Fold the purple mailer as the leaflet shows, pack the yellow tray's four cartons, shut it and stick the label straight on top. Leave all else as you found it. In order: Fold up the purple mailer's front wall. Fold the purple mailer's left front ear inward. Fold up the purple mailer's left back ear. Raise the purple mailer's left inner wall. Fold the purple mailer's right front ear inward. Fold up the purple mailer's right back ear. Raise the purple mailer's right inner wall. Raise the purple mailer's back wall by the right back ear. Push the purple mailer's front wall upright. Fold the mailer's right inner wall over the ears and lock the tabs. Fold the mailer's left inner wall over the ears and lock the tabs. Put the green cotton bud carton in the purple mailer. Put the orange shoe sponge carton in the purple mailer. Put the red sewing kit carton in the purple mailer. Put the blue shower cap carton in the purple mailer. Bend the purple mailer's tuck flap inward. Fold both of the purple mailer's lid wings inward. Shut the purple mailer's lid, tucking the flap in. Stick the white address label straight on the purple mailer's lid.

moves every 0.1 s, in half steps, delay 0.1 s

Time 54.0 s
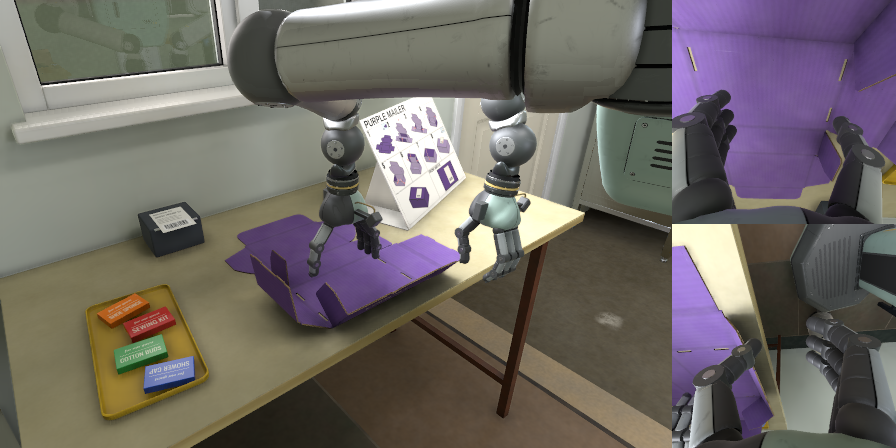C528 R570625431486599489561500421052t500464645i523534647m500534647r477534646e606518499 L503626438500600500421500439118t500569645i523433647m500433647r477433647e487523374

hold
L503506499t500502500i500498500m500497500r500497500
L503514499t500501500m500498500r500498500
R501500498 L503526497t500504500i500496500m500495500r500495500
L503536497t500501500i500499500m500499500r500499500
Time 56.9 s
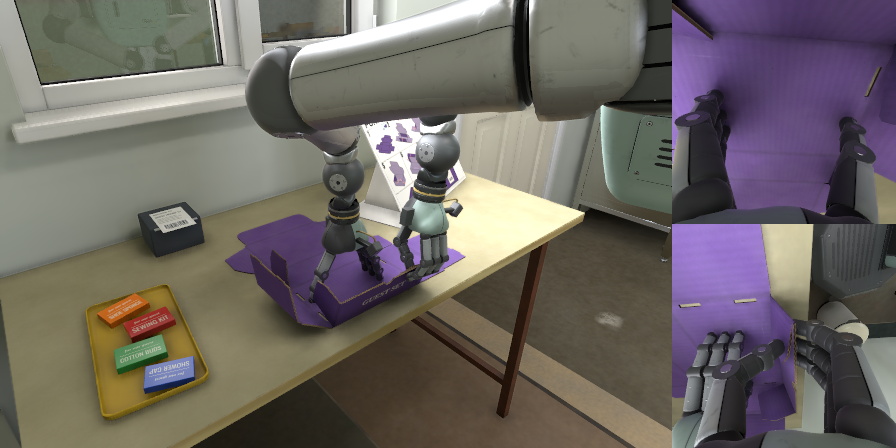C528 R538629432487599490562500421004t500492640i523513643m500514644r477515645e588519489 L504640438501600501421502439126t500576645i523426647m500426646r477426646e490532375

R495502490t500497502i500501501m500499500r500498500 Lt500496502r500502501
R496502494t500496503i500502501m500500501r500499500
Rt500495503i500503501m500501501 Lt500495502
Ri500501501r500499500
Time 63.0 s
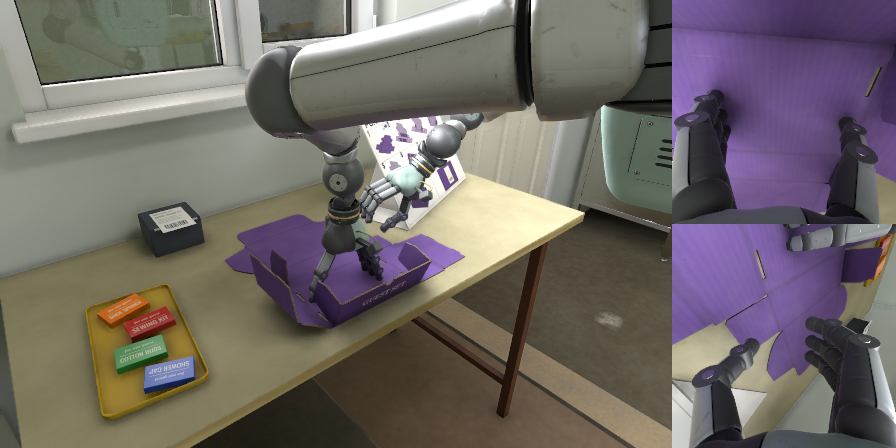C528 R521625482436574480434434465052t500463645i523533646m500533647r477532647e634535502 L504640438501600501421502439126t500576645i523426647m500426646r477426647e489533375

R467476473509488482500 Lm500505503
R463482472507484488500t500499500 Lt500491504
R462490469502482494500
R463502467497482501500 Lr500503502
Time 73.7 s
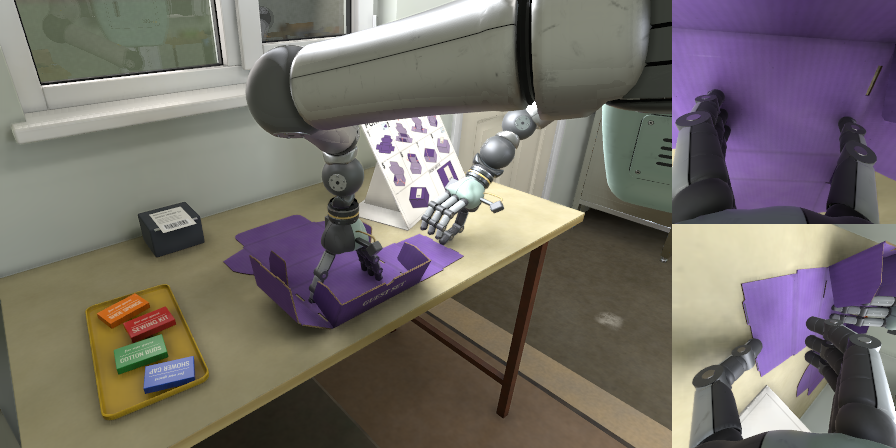C528 R558634477441571461448430451051t500464645i523533646m500533647r477533646e660533499 L504640438501600501421502438126t500576645i523426647m500426647r477426646e490532375

R487468489500500500500t500503500
R482460485504500495500t500506500
R475460480507500492500t500508500 Lr500501501
R467462473512500485500t500510499
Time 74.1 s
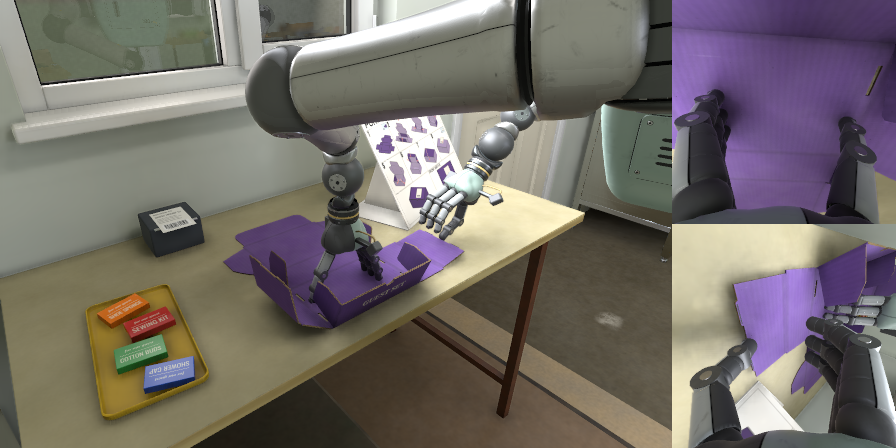C528 R557628475443573463446433450057t500458645i523533646m500533647r477533646e661530500 L504640438501600501421502438126t500576645i523426647m500426647r477426646e490532375

R459466468514502480500t500512499
R454472464516502480500t500514499e425486518 Lm500501500
R452480463516502480500t500516499
R450490461513502481500t500517498
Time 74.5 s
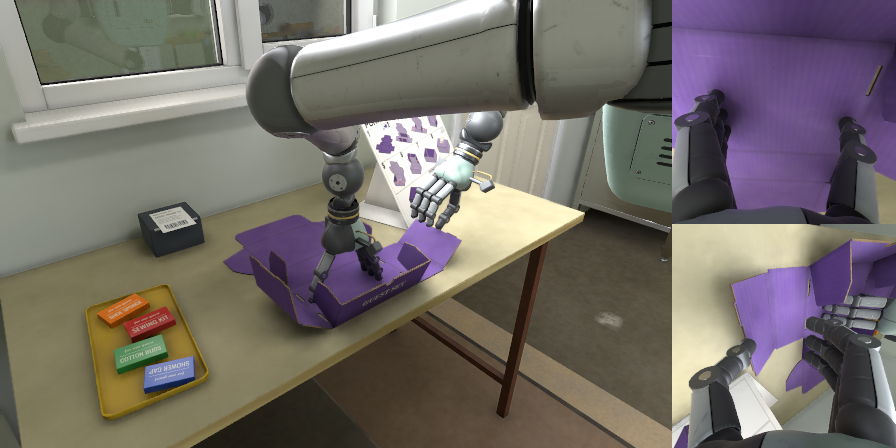C528 R552621471455585474436449443057t500458645i523533646m500533647r477533646e651526503 L504640438501600501421502438126t500576645i523426647m500426647r477426647e489533375

R452498463512500485500t500516498
R463506472509500488500
R478506484507502494500 Li500503501
R490502492503502499500t500499501 Lt500493503r500501500
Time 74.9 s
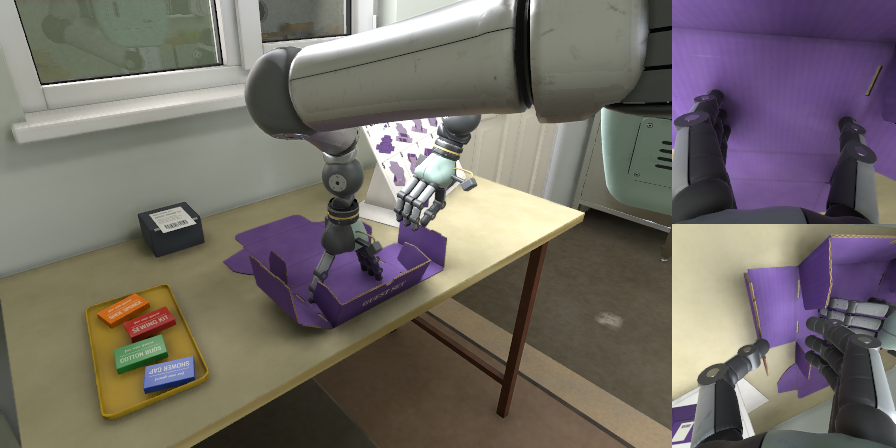C528 R543619465467593484429464439040t500475643i523533646m500533647r477533646e631524504 L504640438501600501421502438126t500576645i523426646m500426646r477426647e490533375

R499500497500500500500t500493502
Rt500491502
Rt500492501
R499498497t500496500i500498500m500498500r500499500
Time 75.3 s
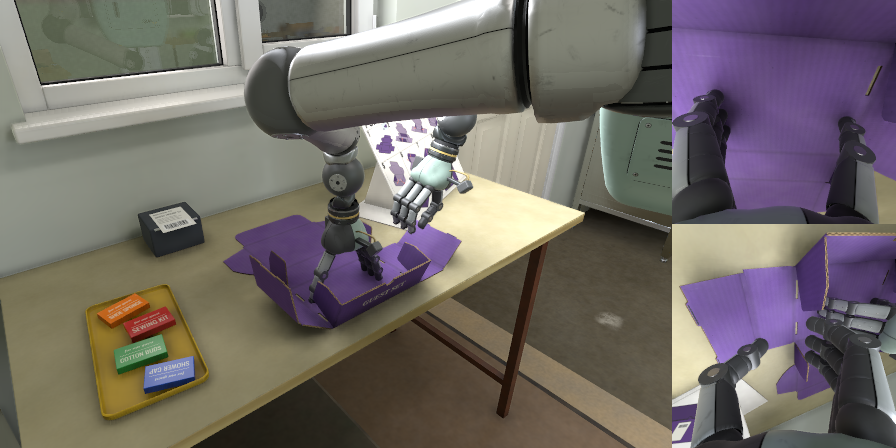C528 R542619464468594485429466439044t500471644i523533646m500533647r477533646e629525503 L504640438501600501421501438126t500575645i523426646m500426646r477426646e490533375

R503492499499500502500t500499500 Li500503502
R505486504497500503500t500502500i500499500 Lr500501501
R515484512493500506500t500500501
R527490520491498512500t500506499i500497500m500497500r500497500
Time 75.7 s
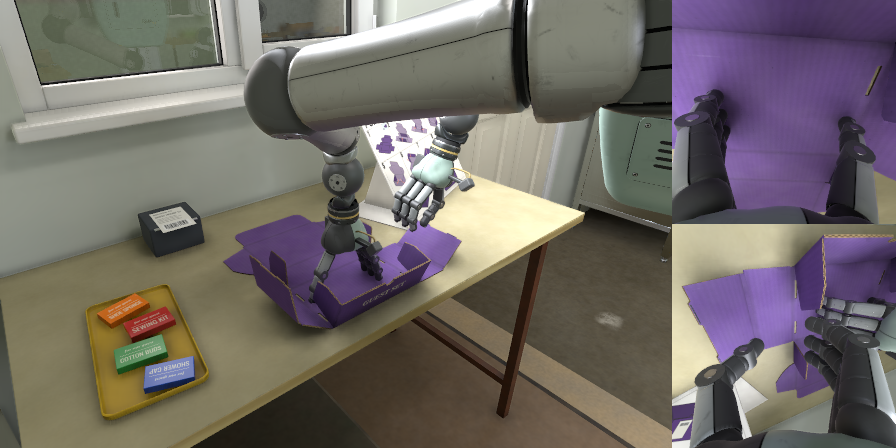C528 R543618464467593484429464439046t500467645i523532646m500531647r477532646e631524504 L504640438501600501421501438126t500575645i523426647m500426646r477426646e490533375

R542508530484498520500t500501500i500499500m500499500r500499500
R553526541480496525500t500504500i500496500m500496500r500496500
R558534545477496528500i500495500m500496500r500495500
R554538543477498528500t500504500m500495500 Lt500494502m500502501
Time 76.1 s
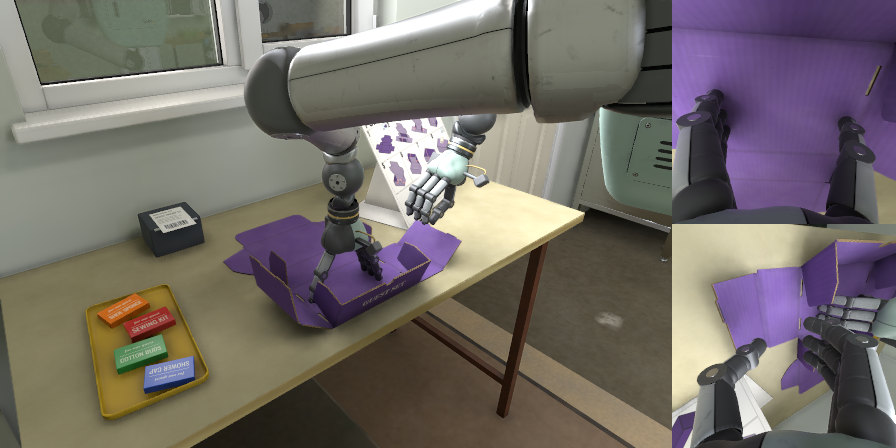C528 R551619471455586474436449443041t500470645i523530646m500529647r477530647e651526503 L504640438501600501421501438126t500575645i523426647m500426646r477426647e490533375

R536540530483498524500t500505500i500495500m500495500r500495500
R515542512488498517500t500505500i500496500m500495500r500495500
R486542491492500510500t500505500i500496500m500495500r500495500e480520501 Li500503501
R468540476499500504500t500505500i500496500m500495500r500495500
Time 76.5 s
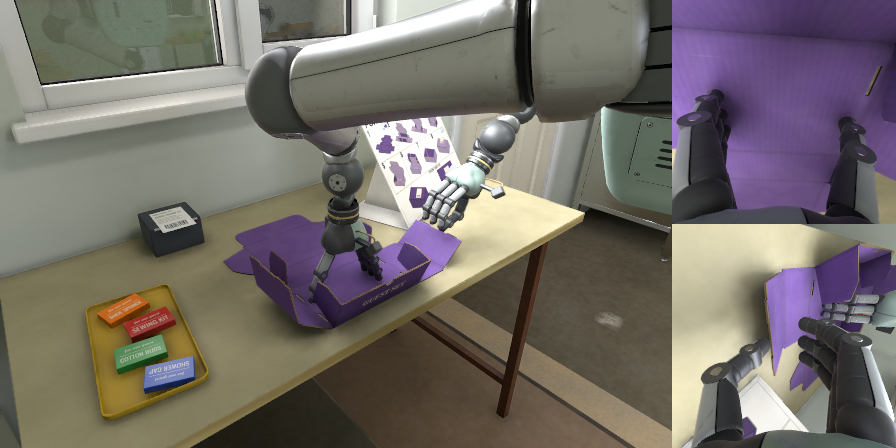C528 R558627477442572461447431450030t500475645i523524646m500523647r477524646e662530499 L504640438501600501421502438126t500576645i523426647m500426647r477426647e489533375

R463528472t500505500i500496500m500496500r500495500
R469514474503500497500t500504500i500496500m500496500r500495500 Lr500502501
R473488480505502493500i500496500 Li500504501r500502500
R477464481508502490500t500506498i500498499m500497499r500498499
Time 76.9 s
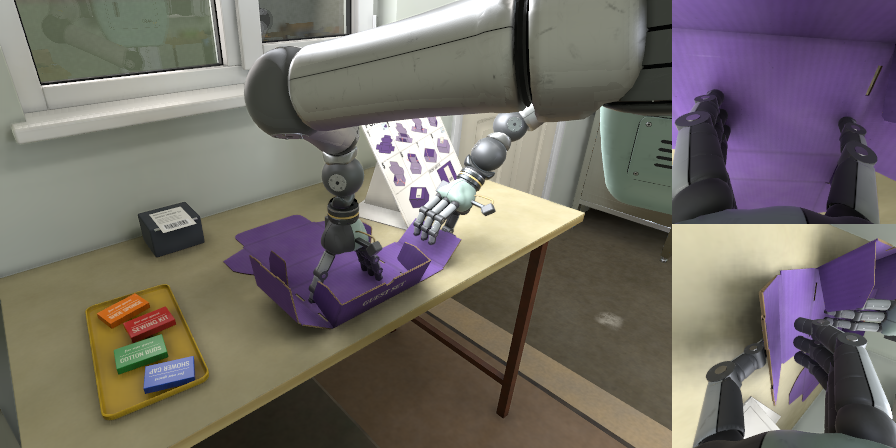C528 R552633472442571461448431450021t500480645i523520646m500518647r477518646e655534500 L504640438501600501421502438126t500576645i523426647m500426647r477426647e490533375

R475452480510502489500t500513495i500495498m500494498r500495498 Lt500494503
R471450479511502487500t500519492i500492497m500491497r500492497
R468452476512502483500t500516493i500494498m500493497 Li500503501m500501501
R465458474513502481500t500510496i500495499m500495499r500495499 Lt500493503r500501501
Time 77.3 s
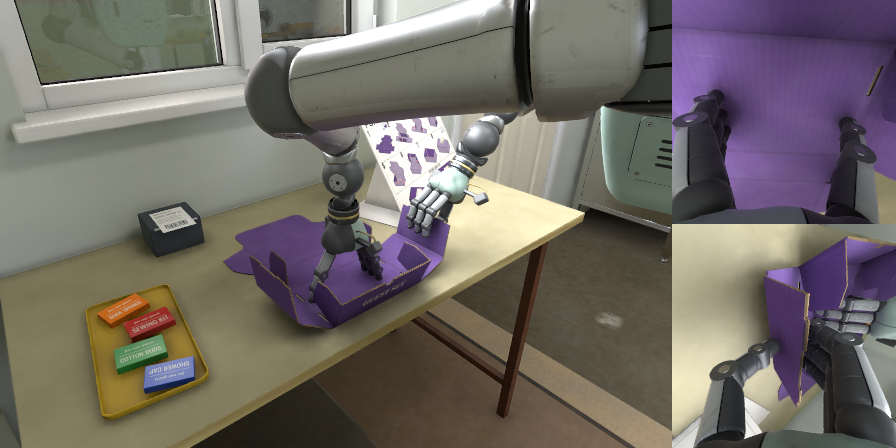C528 R547625468447578468442439447006t500488642i523515645m500512645r477513645e651531502 L504640439501600501421502438126t500576645i523426646m500426647r477426646e490533375

R460462470514502480500t500488506i500504503m500506503r500505503e417476510
R455466466516502478500t500485506i500505503m500507503r500506503e402476507
R454474464516502478500t500485506i500505503m500507502r500506502e387474499
R452482463516502478500t500489503m500502500r500502500e378476490
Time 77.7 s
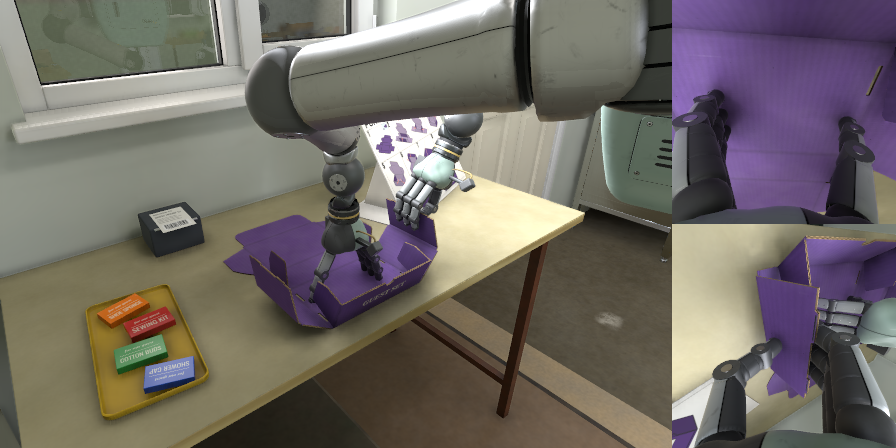C528 R539616462459588478433454441011t500485644i523515646m500515647r477515647e634526504 L504640438501600501421501438126t500576645i523426646m500426647r477426647e490532375

R450488463517502476500i500501500 Lm500501500
R451494465517502476500t500498500i500499499
R462498471513502481500t500501500m500499500r500499500
R473498480509502488500t500504499i500499500 Lt500493502
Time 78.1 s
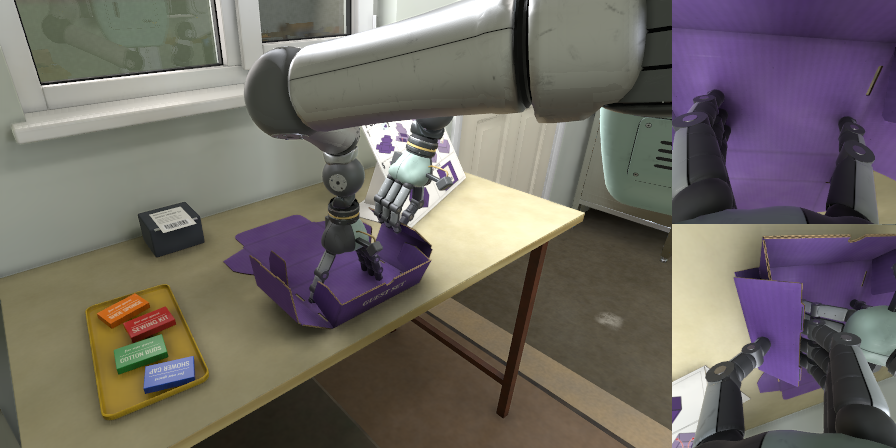C528 R530614454474596490426474437025t500474647i523517647m500517647r477517647e608521499 L504640438501600501421501438126t500576645i523426646m500426647r477426647e490533375

R486500491504502495500t500511496i500497499m500497499r500496499
Rt500516494i500494498m500495498r500494498 Li500503502
Rt500513495i500495498 Li500503502
R502502501500500500500t500507498i500497499m500498499
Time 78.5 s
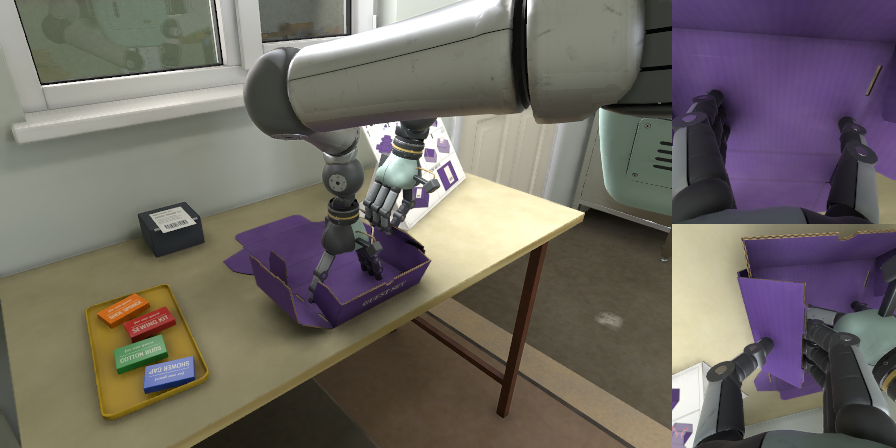C528 R526613452480598495424481437016t500481645i523514646m500515646r477515646e599520495 L504640438501600501421501438126t500576645i523426646m500425646r477426646e490533375

Ri500497499m500499500r500497499
Rt500504499i500496499m500498500r500496499 Lm500502501
R504500501t500502500i500498500m500499500r500498500
R509498505499500502500t500501500i500501500m500501500r500501500
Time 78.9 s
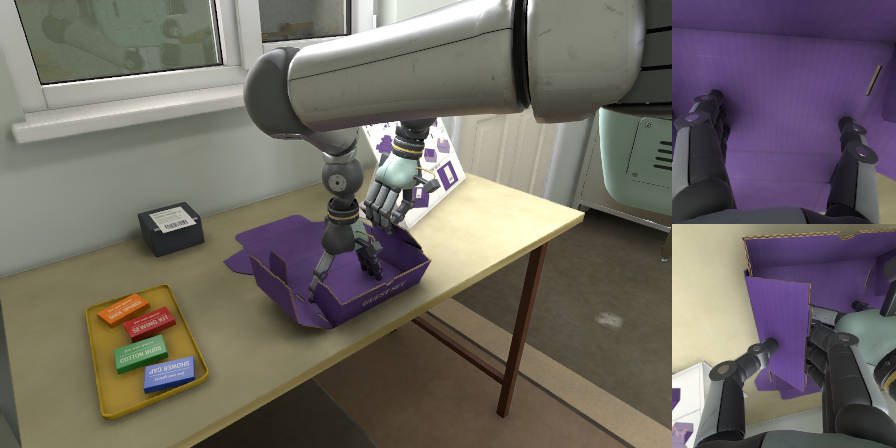C528 R526613452480598495424481437010t500484643i523512645m500512645r477513646e599520495 L504640438501600501421501438126t500575645i523426647m500426646r477426646e490533375

R519496513497500503500t500500499m500501500r500501500
R530492522496498505500t500499500m500502500r500502500 Lt500494503i500504502
R538490529495498507500t500501500m500500499r500499500
R543488535496500505500t500500499m500501500r500501500 Lr500503501
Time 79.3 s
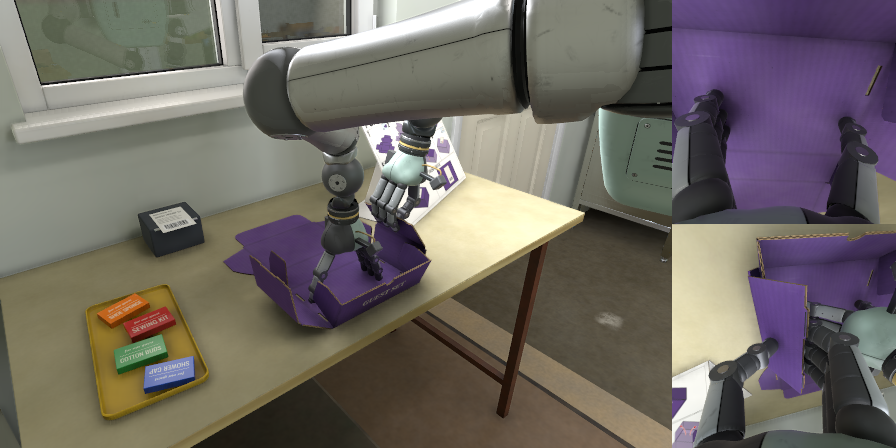C528 R530612455478597493425479437011t500484643i523513645m500513645r477513646e605520498 L504640438501600501421501438126t500575645i523426647m500426646r477425646e490533375

R544486537497500503500t500497500i500503500m500503500r500503500 Lm500502501
R542480543497500501500t500492501i500508501m500508501r500509501e564480517 Lm500502501
R531472550497500497500t500496501i500504501m500504501r500505501 Le512506515
R513464558496500492500t500495501i500506501m500506501r500506501 Lr500502501
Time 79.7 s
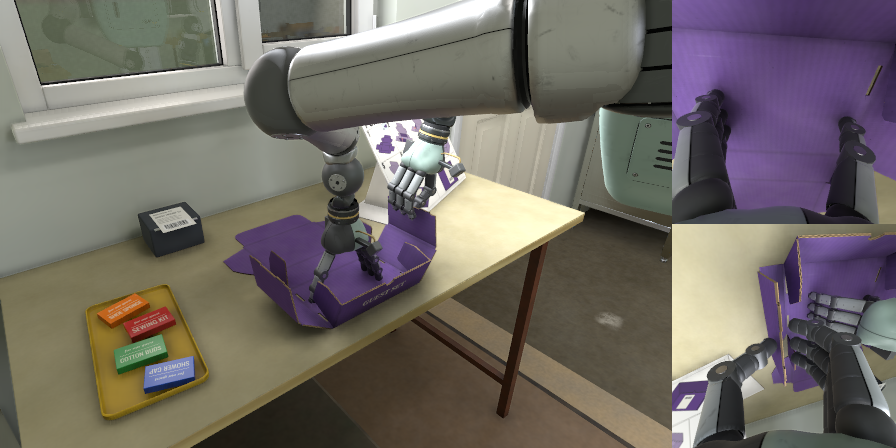C528 R540609463475596491426475438017t500481644i523516645m500516645r477516646e620518503 L504640438501600501421502438126t500576645i523426647m500426647r477426647e489533375

R486470557497500490500r500503500 Li500503501
R454492543498500489500t500496501i500505501m500505501r500504500
R428512529498500489500i500503500m500503500
R411526521498500489500i500502500m500502500 Li500503501
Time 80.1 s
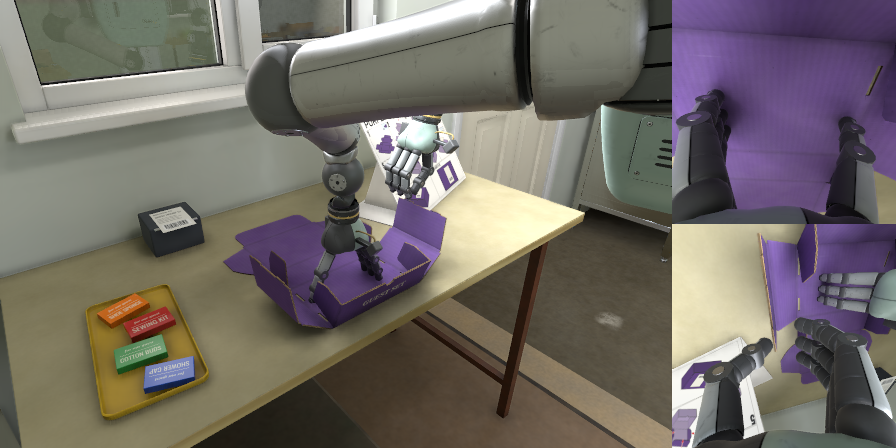C528 R537604475481598488424478438027t500477644i523521646m500522646r477522647e619513503 L504640438501600501421502438126t500576645i523426647m500426647r477426647e490532375

R410540514498500489500t500499500
R417552510498500489500
R435552510499500491500 Li500503501
R457542508500500494500
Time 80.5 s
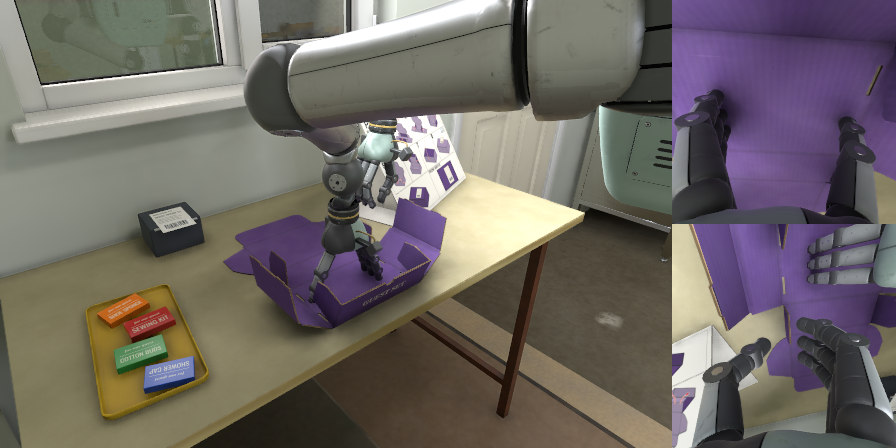C528 R518612478490599486423484438030t500475645i523523646m500523646r477523647e595517494 L504640438501600501421502438126t500576645i523426647m500426647r477426647e490532375

R479528505
R493512502500502500500
R499502502
L503520497497500503500
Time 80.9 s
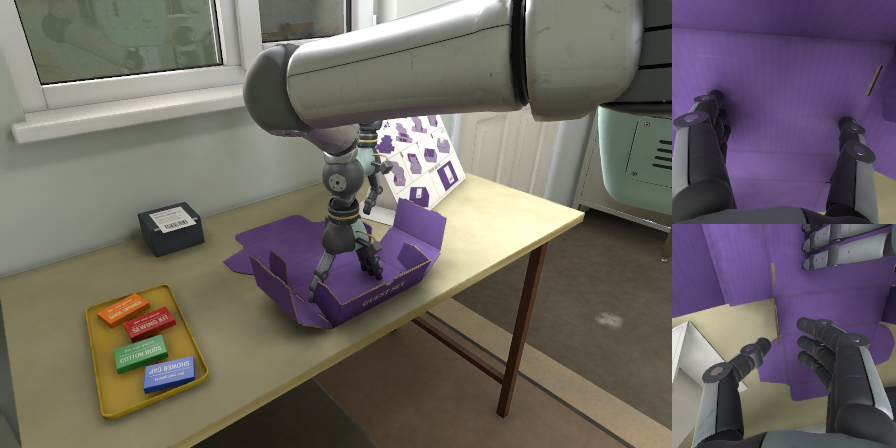C528 R512619479493599486422486439030t500475645i523523646m500523646r477523647e586521487 L504640438501600501421501438126t500576645i523426646m500426647r477426647e490532375

Lt500493502
hold
hold
Lr500502501
R502500501
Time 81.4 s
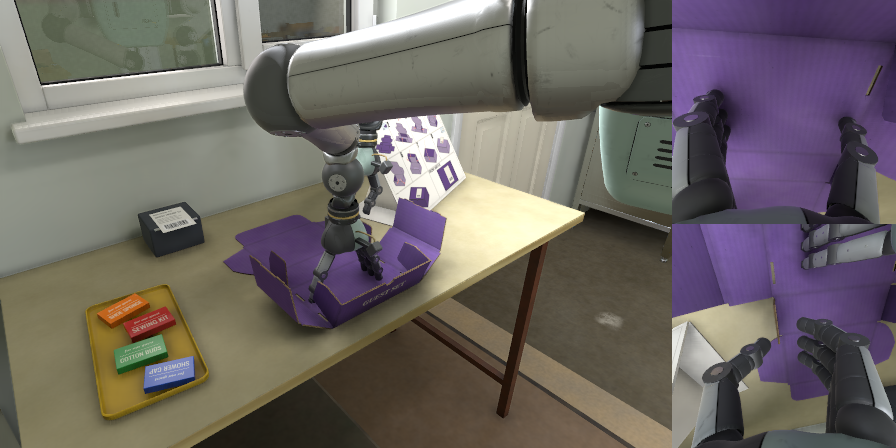C528 R512619479493599486422486439030t500475645i523523646m500523646r477523647e586521488 L504640438501600501421502438126t500576644i523426646m500426647r477426647e490532375

hold
R502500501 Lt500493503
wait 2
R502508501t500501500i500499500m500499500r500499500
R502516501t500502500
R502528501t500505499i500498500m500498500r500497500 Li500504502
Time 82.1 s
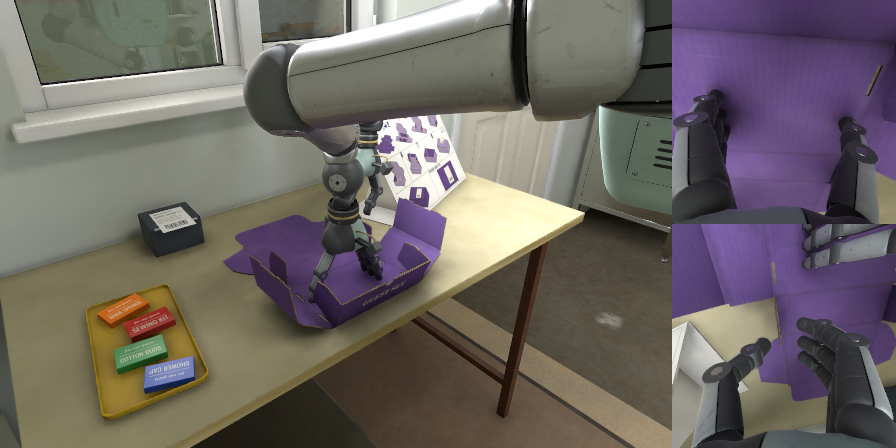C528 R512620479493599486422486439030t500475645i523523646m500523646r477523647e586521488 L504640438501600501421501438126t500576645i523426646m500426647r477426647e490532375

R501536503t500502500i500498500
R501540503t500502500i500499500r500499500 Lr500503501
R501538503t500505499i500497500m500498500r500498500
R502530501t500499500i500501500m500501500r500499500
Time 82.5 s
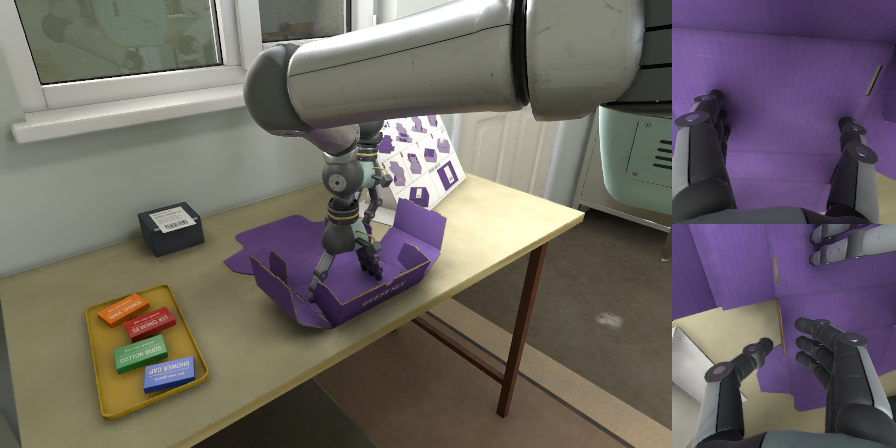C528 R512627480493599486422486439025t500478645i523521646m500521646r477521647e585525486 L504640438501600501421502438126t500576645i523426647m500426647r477426647e490532375

R502518501t500502500i500499500m500499500r500498500
R502510501t500498500r500499500
Rr500501500
Rr500501500 Lt500493504
